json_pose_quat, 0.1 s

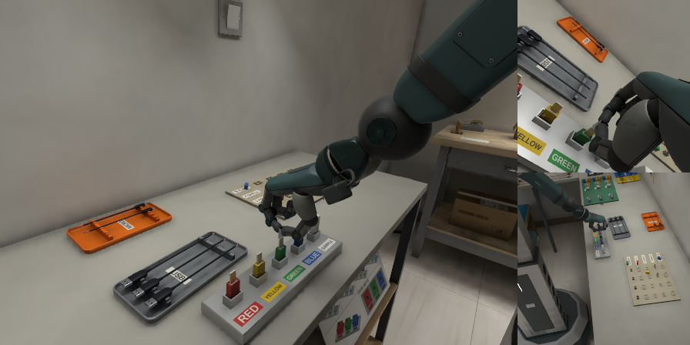R 31 -459 74, 0 -10 -100, -10 -99 10, 0, tips 18 37 106, 20 52 108, 7 45 64. Base. Camera 383 -248 328, -75 -56 -35, -61 79 5
{"arm": {"position": [0.031, -0.459, 0.074], "rotation": [0.048, 0.997, -0.053, 0.001], "gripper": 0.000, "thumb": [0.018, 0.037, 0.106], "index": [0.020, 0.052, 0.108], "middle": [0.007, 0.045, 0.064]}, "base": [0.000, 0.000, 0.000]}

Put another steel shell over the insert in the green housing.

{"arm": {"position": [0.030, -0.459, 0.071], "rotation": [0.048, 0.998, -0.049, 0.000], "thumb": [0.019, 0.038, 0.105], "index": [0.020, 0.049, 0.106]}, "base": [0.000, 0.000, 0.001]}
